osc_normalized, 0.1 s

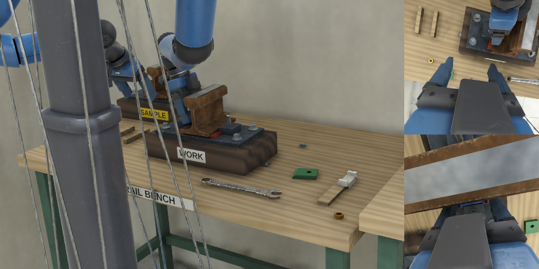R 404 97 121, 0 -32 -95, -100 0 0, 74. L 259 176 220, 52 1 -85, 2 -100 0, 80. Base. Camera -892 -899 631, 75 57 -33, 58 -81 -8

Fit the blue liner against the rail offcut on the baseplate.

[0.001, 0.003, 0.001, 0.000, 0.000, 0.000, -0.61, 0.000, 0.000, 0.000, 0.000, 0.000, 0.000, -0.71, 0.000, 0.000, 0.000]
